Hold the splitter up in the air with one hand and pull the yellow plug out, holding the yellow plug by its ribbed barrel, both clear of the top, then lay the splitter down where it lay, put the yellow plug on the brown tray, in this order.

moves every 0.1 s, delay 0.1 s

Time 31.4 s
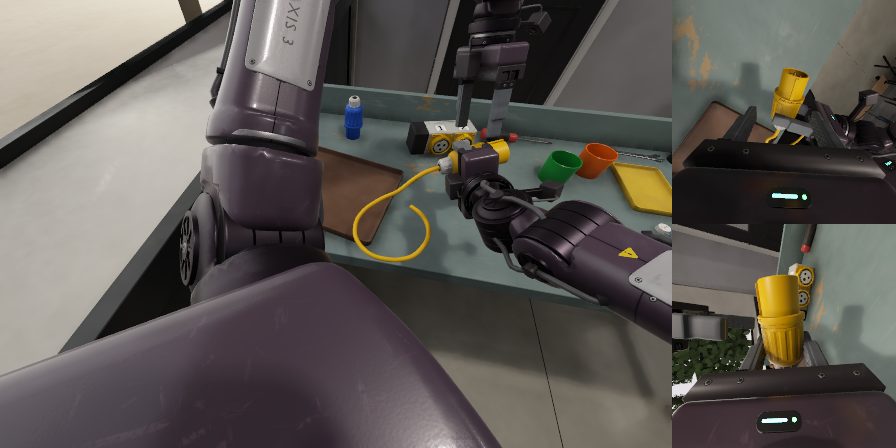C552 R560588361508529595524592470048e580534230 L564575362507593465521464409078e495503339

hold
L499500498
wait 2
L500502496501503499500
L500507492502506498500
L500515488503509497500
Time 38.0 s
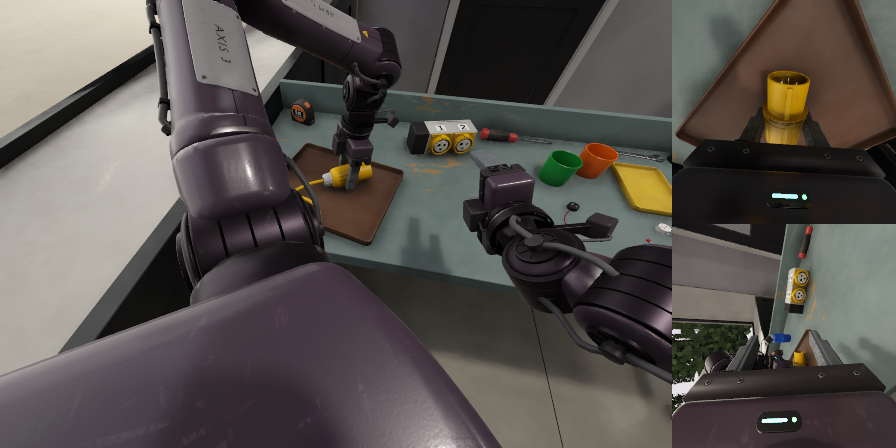C552 R558580338508529595523592469072e585519213 L507623382486599495530499405050e463516347

hold
L499500499
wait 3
R500499499
hold
R500499499
hold
hold
L499500499501500500525
hold
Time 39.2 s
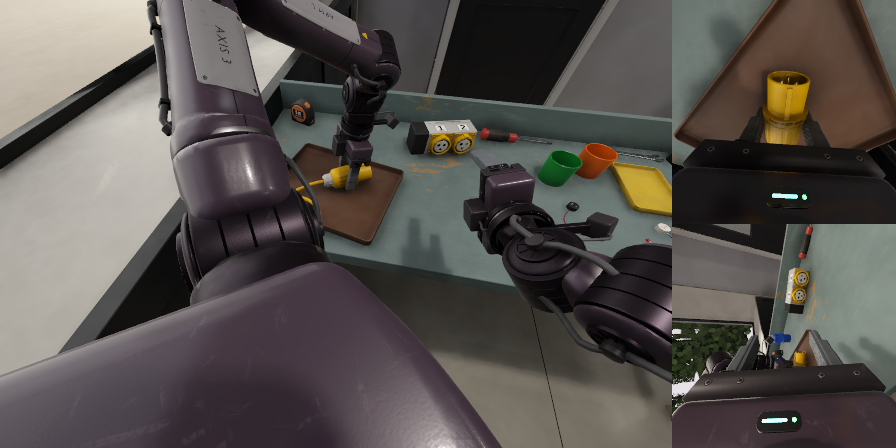C552 R558580338508529595523592470072e585519213 L507623383487599495530499404050e463516347

L499500499500500500500
hold
hold
hold
R500499498 L500496498
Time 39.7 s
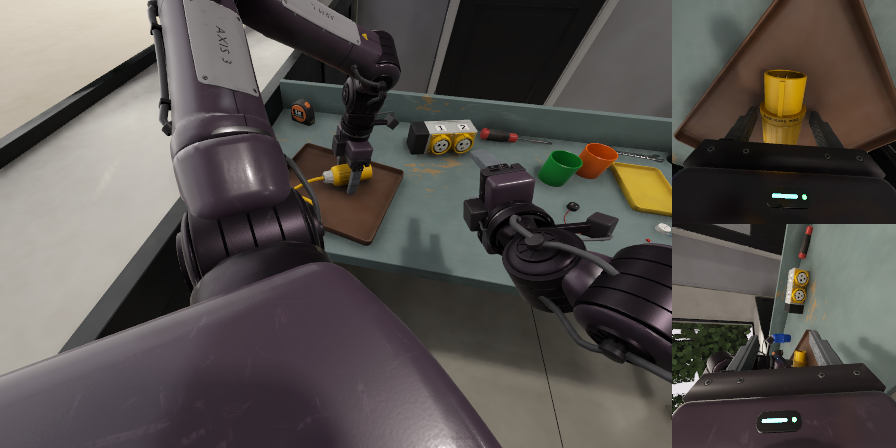C552 R558580338508529595523592469072e585519213 L507624383486599495530500404075e463516347

L500488498
L501478499
L502465500
L503457499
L503457499
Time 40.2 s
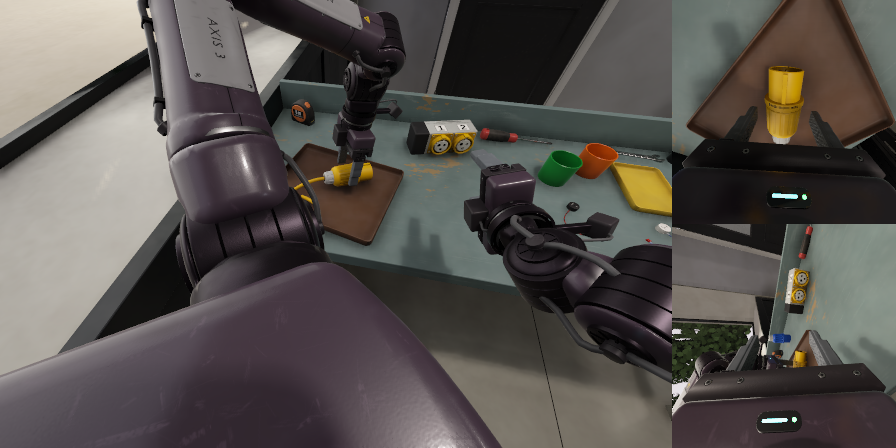C552 R559580338508529595523592470072e585519213 L507615383487599496530500404075e463512344

L502462499e507482488
L501471500
L500481500
L500491499
hold
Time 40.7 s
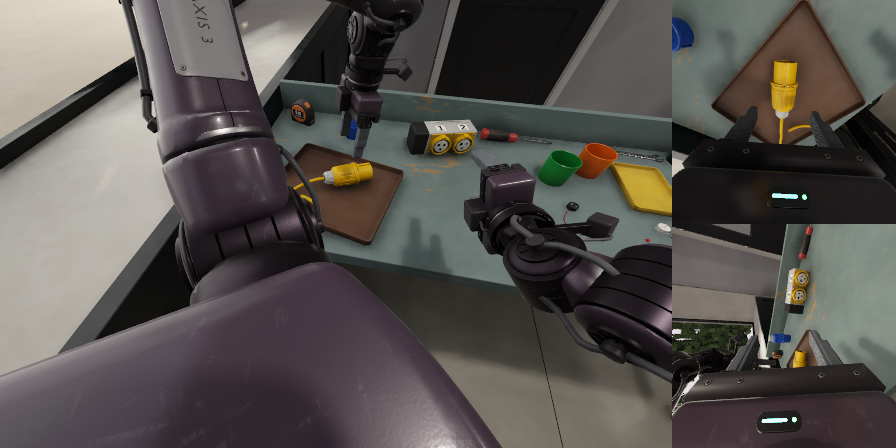C552 R559580338509529595523592470072e585519213 L509596383487599496530500404075e464503338

hold
hold
hold
hold
hold
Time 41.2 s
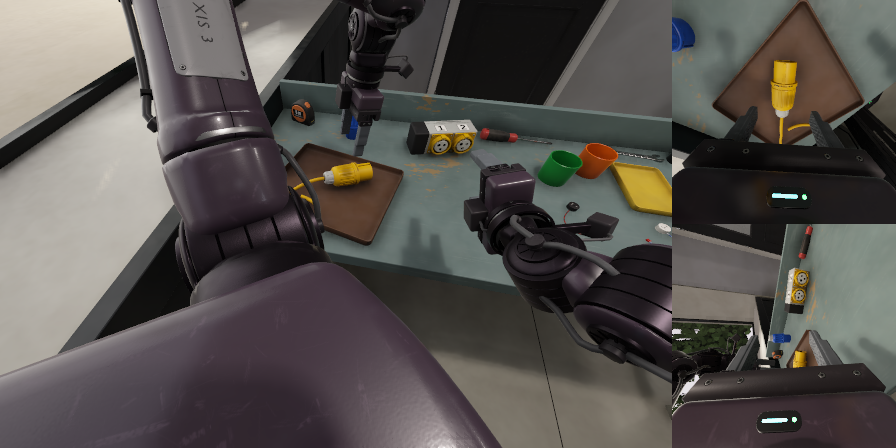C552 R559580338508529595523592470072e585519213 L509596383487599495530500404075e464503338

hold
hold
hold
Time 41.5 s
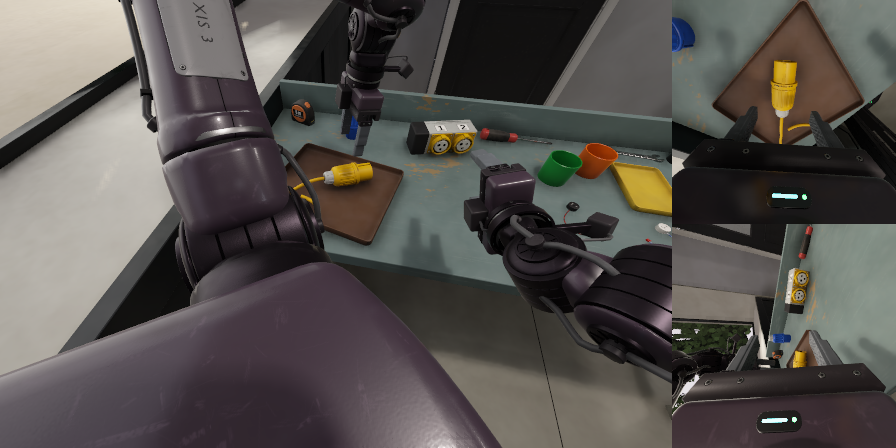C552 R559580338508529595523592470072e585519213 L509596383486599495530500404075e464503338

hold
hold
hold
hold
hold
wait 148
done
